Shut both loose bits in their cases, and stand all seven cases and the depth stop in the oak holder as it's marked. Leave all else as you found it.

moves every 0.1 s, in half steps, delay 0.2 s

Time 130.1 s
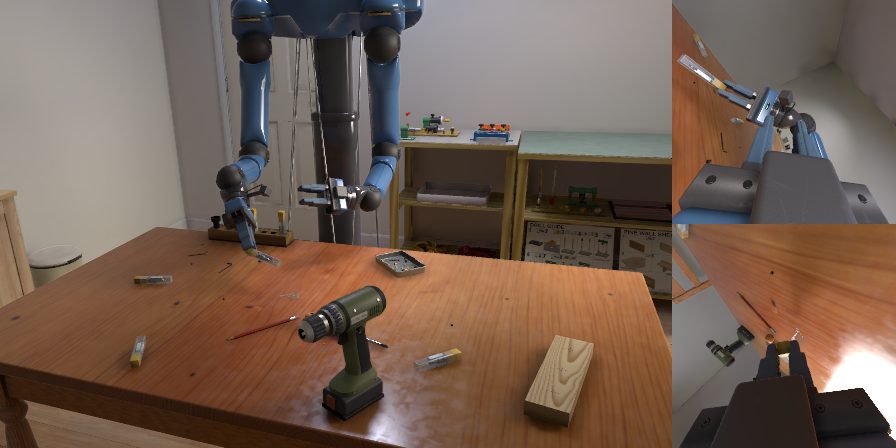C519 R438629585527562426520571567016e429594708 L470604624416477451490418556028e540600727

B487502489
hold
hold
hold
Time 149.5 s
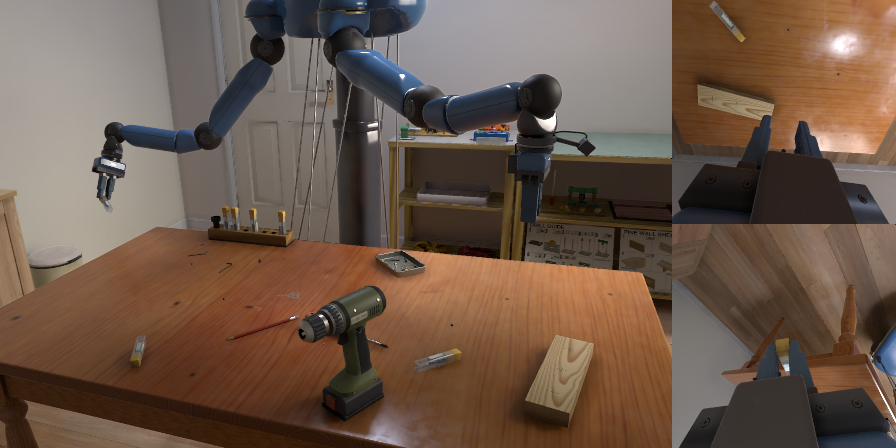C519 R297627716482587454570544556017e388581739 L580588500500600500549500587034e542542569

B502509418
B502509420
B502509421
B502509423
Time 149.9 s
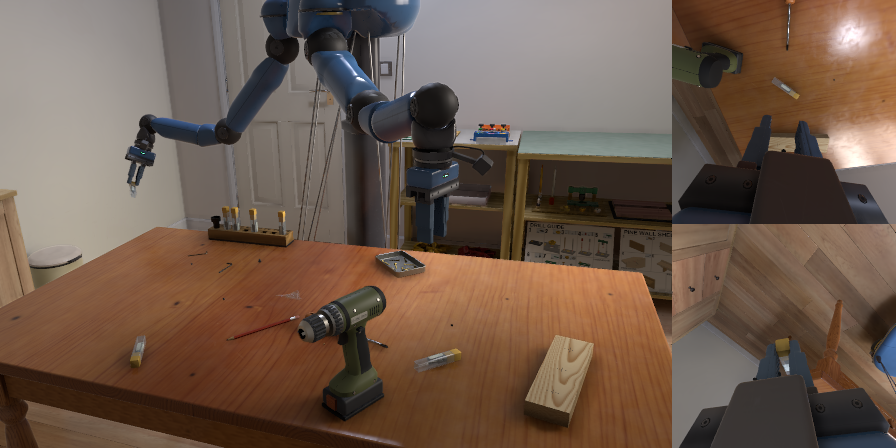C519 R309627761471587460582544537017e402581760 L528588480500600500570500572034e509542557

B502508426
B501508430
B501508433
B501507437
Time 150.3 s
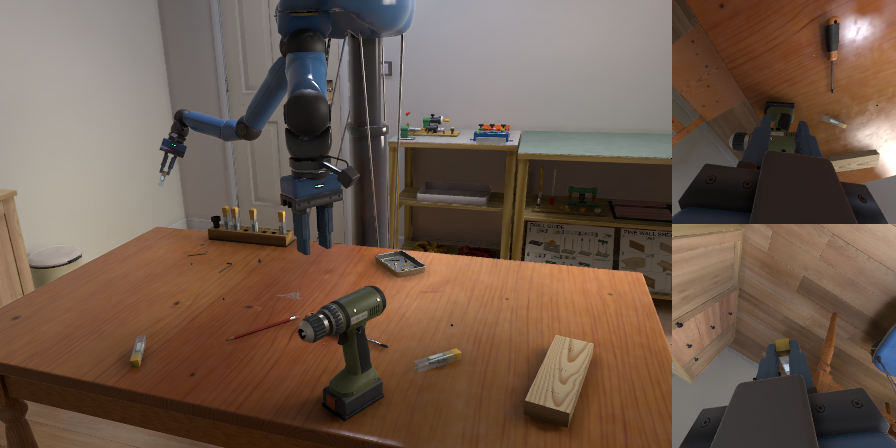C519 R329627797463587468588544517017e419582775 L477588473500600500584500554034e477542552

B501507441
B501506445
B501506450
B501505455
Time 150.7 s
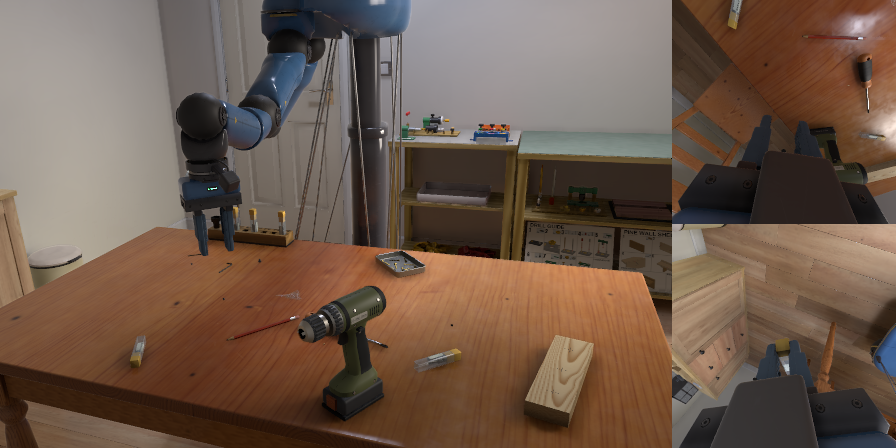C519 R350627822458587475590544501017e435582784 L437588477500600500593500537034e451542555

B501505461
B501504466
B500503472
B500502477
